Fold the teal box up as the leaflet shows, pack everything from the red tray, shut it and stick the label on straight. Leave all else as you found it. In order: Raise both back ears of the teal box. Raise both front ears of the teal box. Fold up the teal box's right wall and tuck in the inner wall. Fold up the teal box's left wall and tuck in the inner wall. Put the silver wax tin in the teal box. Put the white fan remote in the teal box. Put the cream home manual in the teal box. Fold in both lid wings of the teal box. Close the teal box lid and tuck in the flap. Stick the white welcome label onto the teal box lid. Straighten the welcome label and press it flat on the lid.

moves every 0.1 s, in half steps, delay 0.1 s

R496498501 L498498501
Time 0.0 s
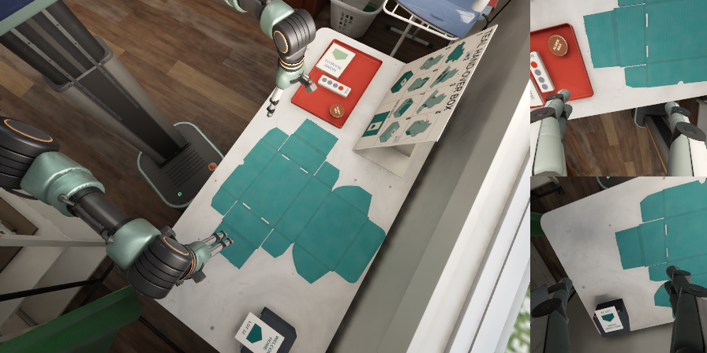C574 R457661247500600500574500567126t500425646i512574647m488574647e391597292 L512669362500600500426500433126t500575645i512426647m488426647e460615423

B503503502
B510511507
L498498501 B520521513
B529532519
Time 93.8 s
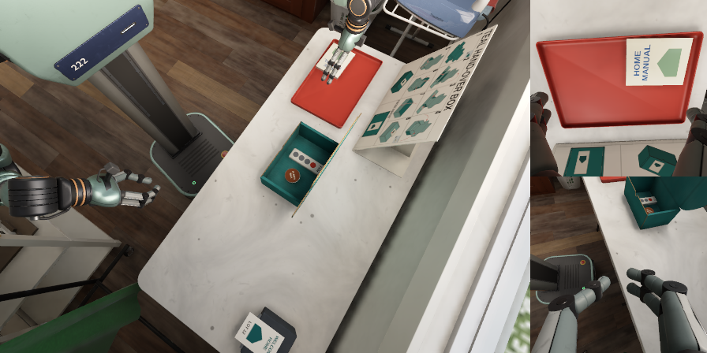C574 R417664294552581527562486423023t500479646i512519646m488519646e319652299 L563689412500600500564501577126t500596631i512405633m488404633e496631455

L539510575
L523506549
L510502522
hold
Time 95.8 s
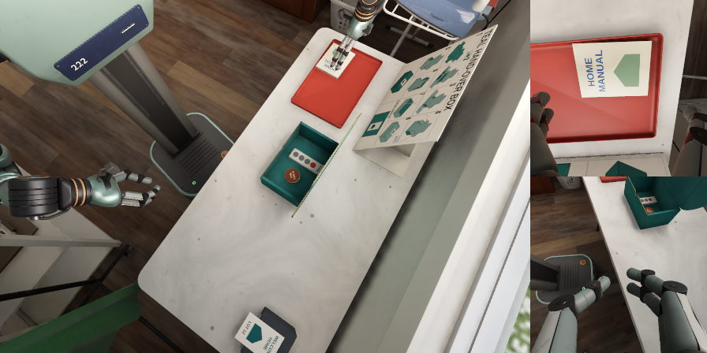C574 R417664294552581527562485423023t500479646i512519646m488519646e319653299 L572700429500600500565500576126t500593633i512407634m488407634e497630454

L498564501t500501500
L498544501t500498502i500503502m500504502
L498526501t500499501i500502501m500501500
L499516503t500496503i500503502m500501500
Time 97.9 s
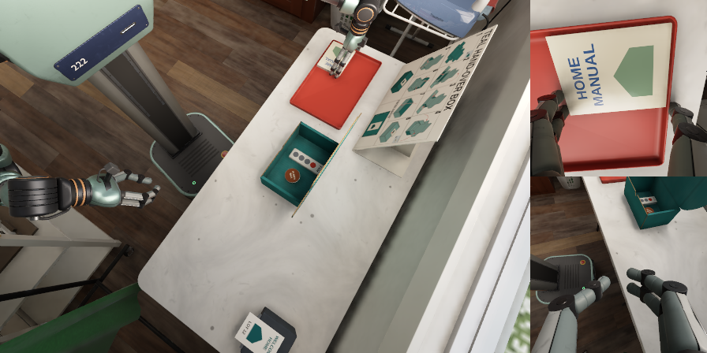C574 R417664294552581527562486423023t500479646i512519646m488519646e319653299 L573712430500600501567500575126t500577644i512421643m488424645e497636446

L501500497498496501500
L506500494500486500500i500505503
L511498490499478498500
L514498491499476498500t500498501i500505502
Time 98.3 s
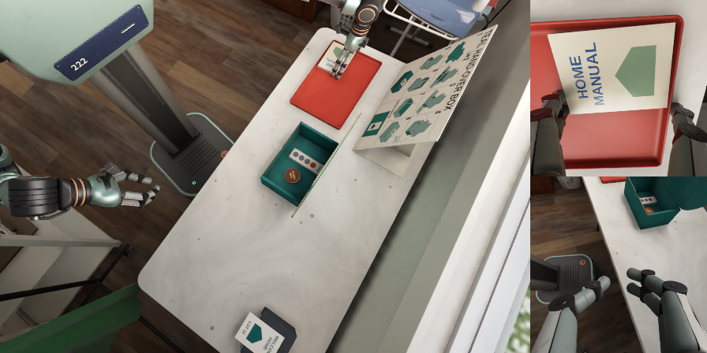C574 R417664294552581527562485423023t500479646i512519646m488519646e319653299 L574713429500600500562500579126t500579643i512422645m488423645e498636444

L514498491500474500500i500505502
L514498491500474500500
L514498493500474500500t500497501
L515498495500474500500
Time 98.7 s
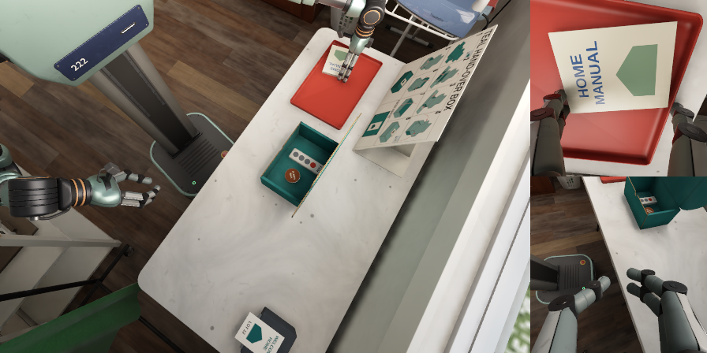C574 R417664294552581527562485423023t500479646i512519646m488519646e319653299 L577712427500600500546500589126t500579643i512423645m488423645e500635439

L515498495500476500500i500505502
L514498493500476500500t500497502
L511496496501482497500t500505497i500497497m500493496
Lt500508494i500493494m500491494
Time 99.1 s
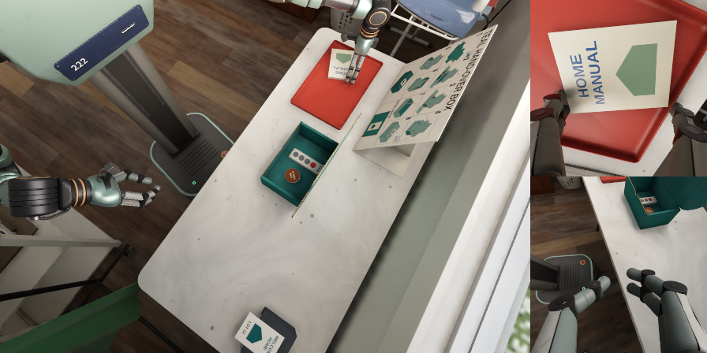C574 R417664294552581527562485423023t500479646i512519646m488519646e319653299 L581712426499600500529501596126t500579643i512423645m488423645e504632432

L498498501500498500500t500508494i500492494
Lt500505497
hold
Lt500500501
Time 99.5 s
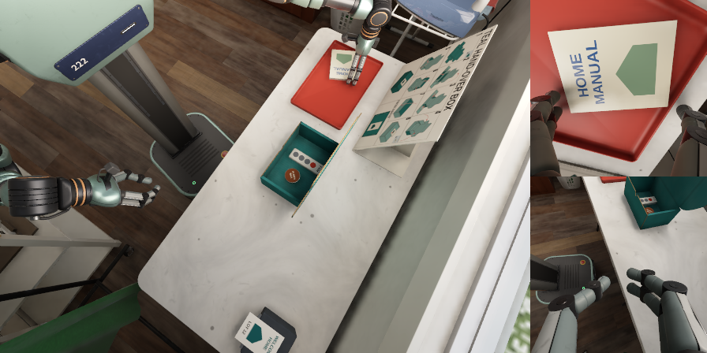C574 R417663294552581527562485423023t500479646i512519646m488519646e319652299 L581713426500600500528500596126t500587638i512416639m488415640e505632431

L498484501i500499500
L498458501500498500500t500499500
L486446503499492498500
L463452502497482499500
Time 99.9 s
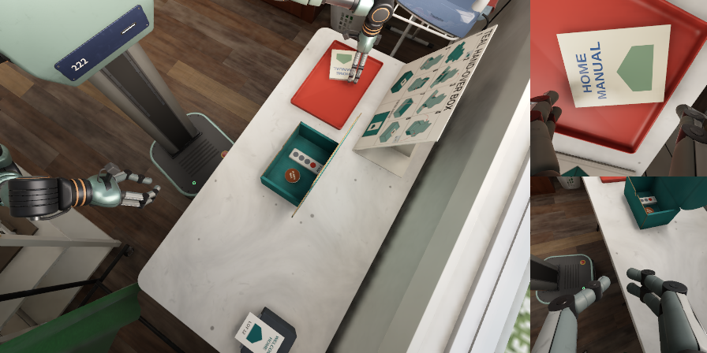C574 R417664294552581527563486423023t500479646i512519646m488519646e319652299 L581707426500600500526500596126t500587639i512414639m488415639e504632433

L446468502498478501500
L445480500498480501500t500497502i500502501m500502501
L457492498496486501500i500503502m500503502
L476498498t500498501i500502501m500502501
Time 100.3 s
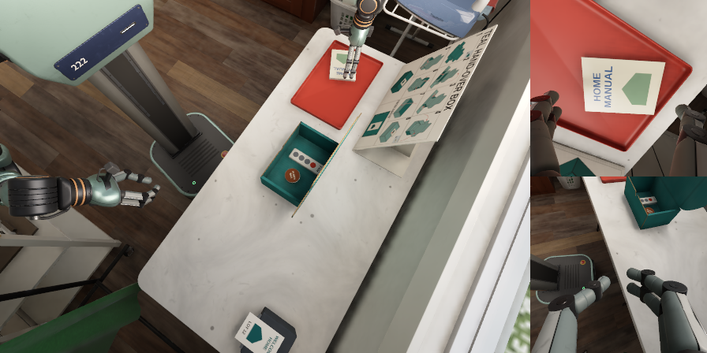C574 R417663294552581527563485423023t500479646i512519646m488519646e319652299 L571702426501600499513501599126t500585639i512415640m488415640e497633450

Lt500501500i500499500m500499500
L498498501t500499500i500501500m500500501
Lt500501500i500499500m500499500
Lt500498501i500502501m500502501
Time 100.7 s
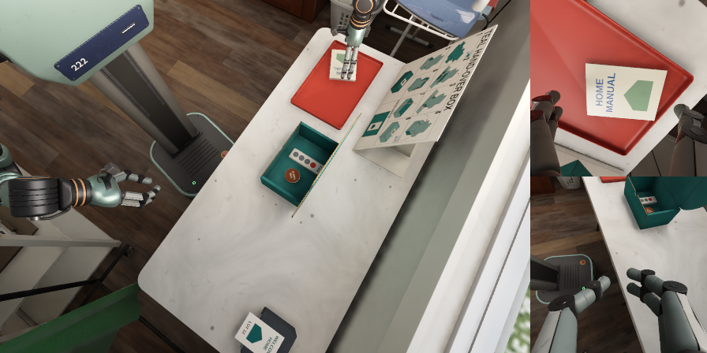C574 R417664294552581527562486423023t500479646i512519646m488519646e319653299 L570702425500600498511502599126t500584640i512416640m488416641e495632454

Lt500501500i500499500
L498498501500492500500t500498501i500502501m500504502
L499498504500470500500t500496503i500505503m500505503
L498498507500450500500t500488505i500512506m500512505
L498500507500442500500t500488504i500511505m500511504
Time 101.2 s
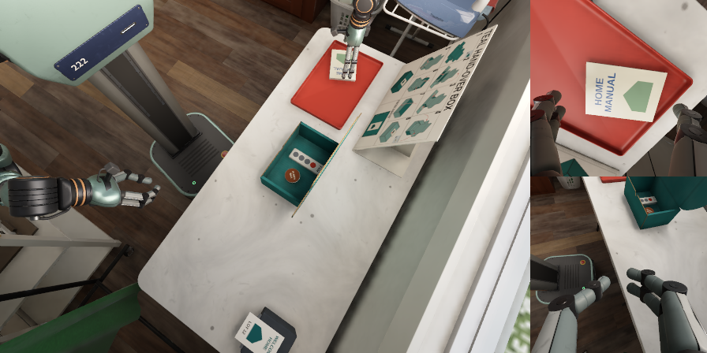C574 R417664294552581527563486423023t500479646i512519646m488519646e319653299 L570702426500600498502502600126t500583641i512418642m488419643e495632454

L498502505500442500500t500491502i500510503m500509502
L498502505500442500500t500497501i500508501m500507501
L497504503500442500500t500499500i500506500
L499504503500440500500t500497500i500503500
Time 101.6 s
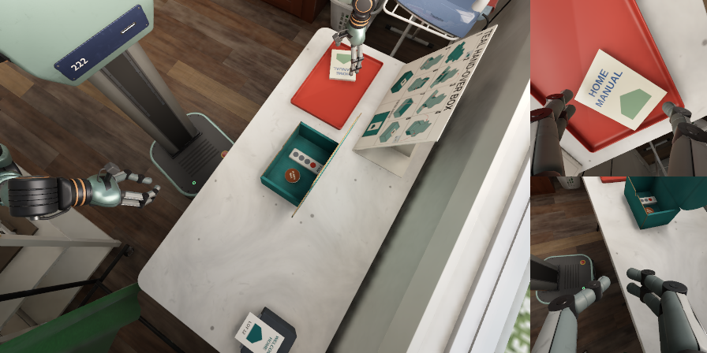C574 R417664294552581527563486423023t500479646i512519646m488519646e319653299 L570703427501600498461502592122t500571645i512431647m488432646e495632454

L498506501500440500500t500500502i500504501m500504501
L498504501500440500500t500503500i500500501m500501500
L498504501500442500500t500499500i500501500
L498504501500442500500t500491501i500505501m500504501
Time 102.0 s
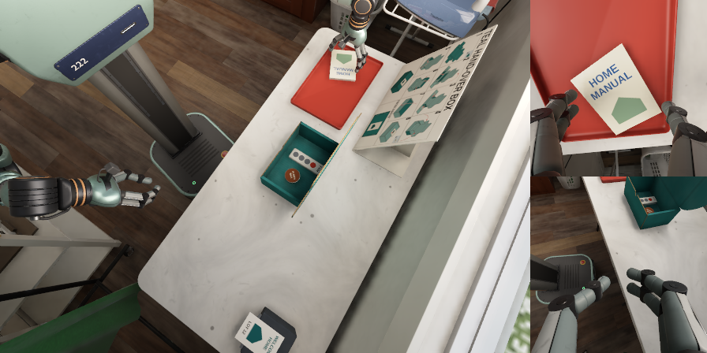C574 R417664294552581527562486423023t500479646i512519646m488519646e319653299 L570704427501600499425501566119t500571646i512435647m488435647e495633454

L498506501500442500500t500485503i500510502m500509502
L498506501499444498500t500499499i500498499m500498499
L498506501499452498500m500495499
L496506501500468500500
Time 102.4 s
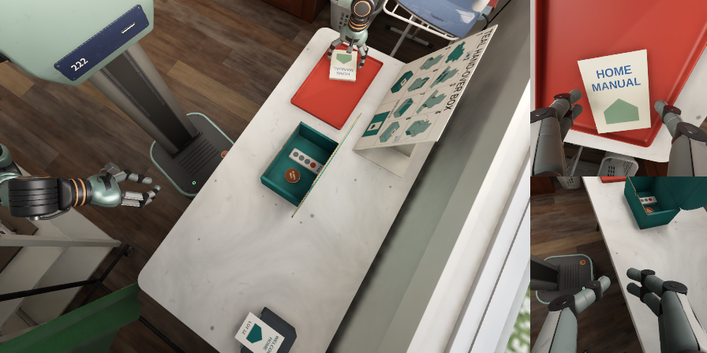C574 R417664294552581527562486423023t500479646i512519646m488519646e319653299 L570706427501600499405502530104t500561648i512440648m488440648e495634453

L497510499500484500500
L497514499500494500500
L498518501i500499500
L498520501
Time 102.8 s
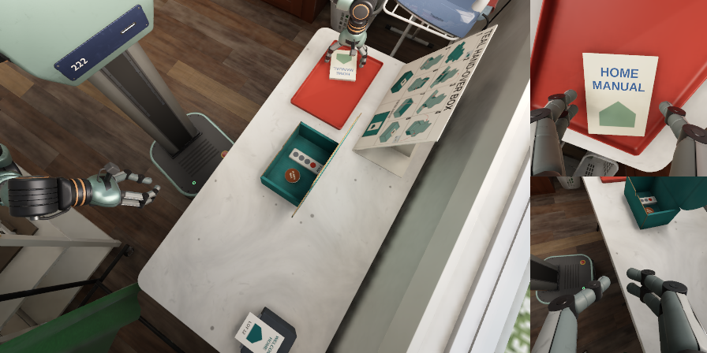C574 R417664294552581527562486423023t500479646i512519646m488519646e319653299 L570709427501600499401501515115t500566645i512435646m488434647e494635452

L498520501t500492500i500507500m500505500
L498510501t500487500i500513500m500511500
L498504501i500513500m500511499
Lt500490501i500501500m500511500
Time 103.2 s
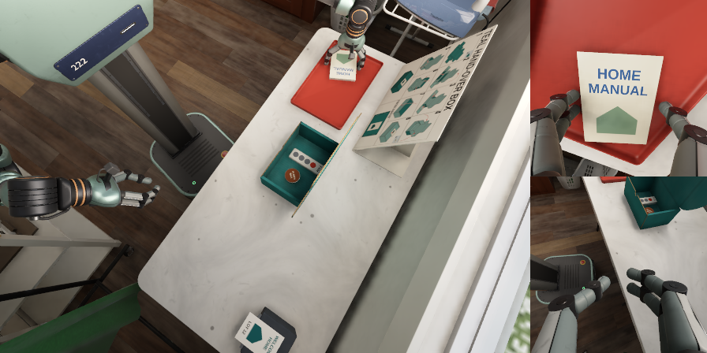C574 R417663294552581527562485423023t500479646i512519646m488519646e319653299 L570712427501600499401501515106t500563645i512441646m488439647e494637449

Lt500494501m500505500
Lt500502501i500503500m500501500
Lt500496502i500510501m500505501
Lt500489502i500513501m500510501
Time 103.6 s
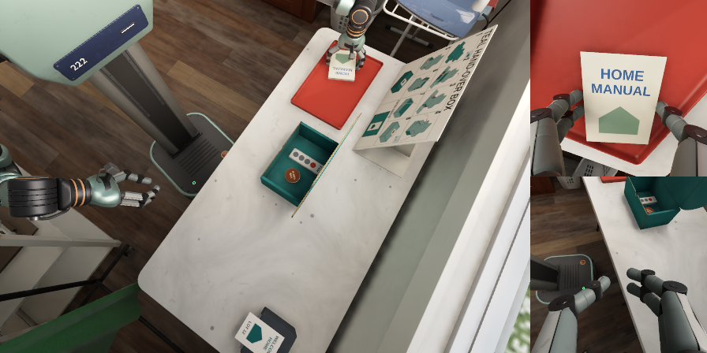C574 R417664294552581527562485423023t500479646i512519646m488519646e319653299 L570712427501600500401501515099t500560645i512444646m488445646e495637449

Lt500485502i500512501m500512501
Lm500510501
Lt500482501i500513500m500513500
hold
hold
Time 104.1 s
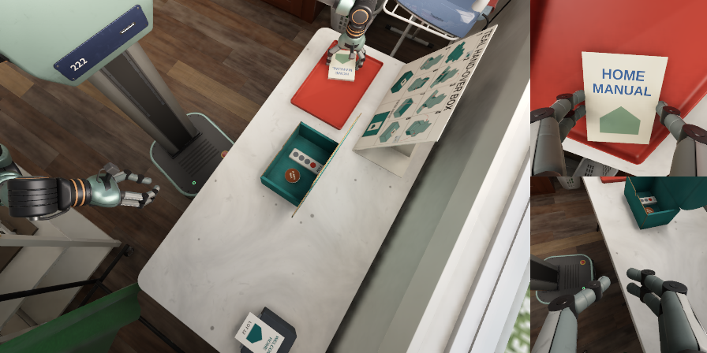C574 R417664294552581527562485423023t500479646i512519646m488519646e319653299 L570712427501600500401501515095t500560646i512448647m488448647e495637449

L498476501
L496442499
L492402488499502498500
L479386469500506500500
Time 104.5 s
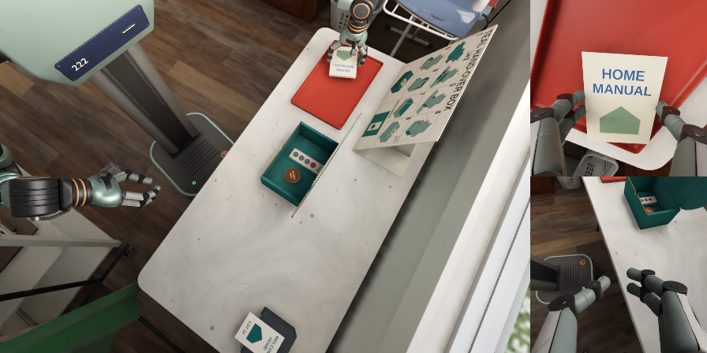C574 R417664294552581527563486423023t500479646i512519646m488519646e319653299 L570705427501600500401502515095t500560646i512448647m488448647e495634453

L458404428500512500500
L439436390501516502500
L429462368501518502500
L427472362500520500500
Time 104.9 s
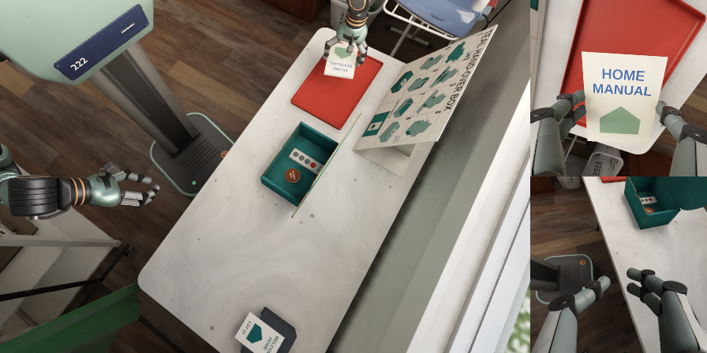C574 R417663294552581527562485423023t500479646i512519646m488519646e319653299 L561688410501600500403501524095t500560646i512448647m488448647e495629457

L424476361500520500500
L428478364498520501500
L430484359496520499500
L432490358492520496500
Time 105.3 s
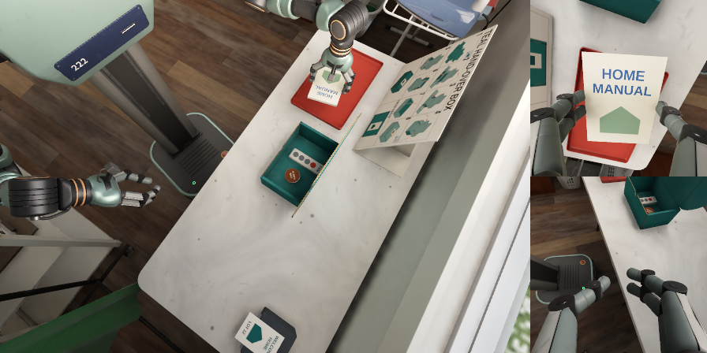C574 R417663294552581527563485423023t500479646i512519646m488519646e319653299 L546684381501600499407502538095t500560646i512448647m488448647e492645439

L436494359489518493500
L439498360487518494500
L441502360492520496500
L443504361500518500500
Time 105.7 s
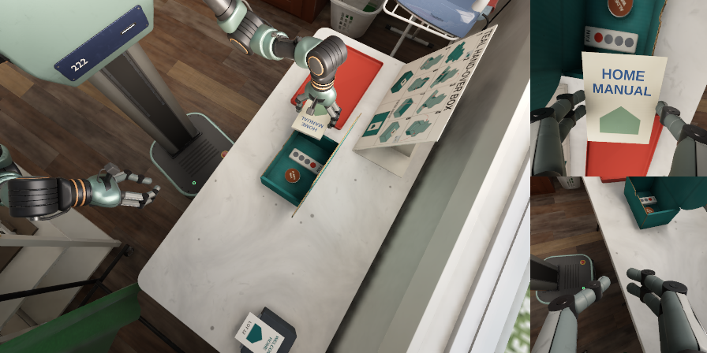C574 R417664294552581527562486423023t500479646i512519646m488519646e319653299 L533683351505600492414508550095t500560646i512448647m488448647e481657412

L451510377510512505500
L459516394515508507500
L471518428513504506500
L481516458
